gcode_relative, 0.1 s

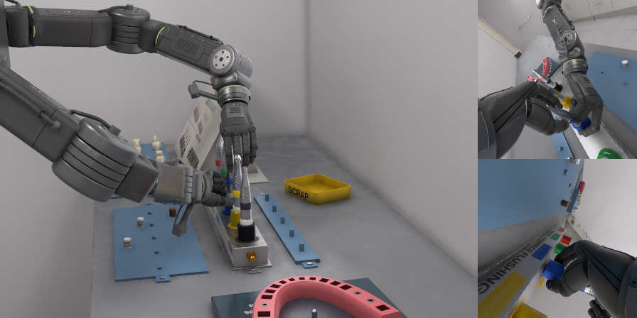R 544 9 56, 88 22 -41, -24 97 0, 22, tips 12 23 104, 19 59 105, 5 56 105, -8 36 47, -18 35 42. L 541 9 134, 0 2 -100, 7 100 2, 20, tips 13 -24 105, 17 -56 105, 4 -56 105, -11 -57 102, -23 -57 92. Base. Camera 329 -1433 514, 15 96 -25, 99 -16 -3

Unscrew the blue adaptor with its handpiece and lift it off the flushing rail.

T1 G91 G1 X0.0 Y0.3 Z0.0 A-0.1 B0.0 C1.7 S7.2
T2 G91 G1 X-0.2 Y-0.3 Z0.0 A-0.2 B0.0 C-6.5 S10.4
T2 M100 (thumb) 0.0 -1.3 0.0
T2 M100 (index) 0.0 1.4 0.0
T2 M100 (middle) 0.0 1.5 0.0
T2 M100 (ring) 0.0 1.4 0.0
T2 M100 (little) 0.0 1.6 0.0
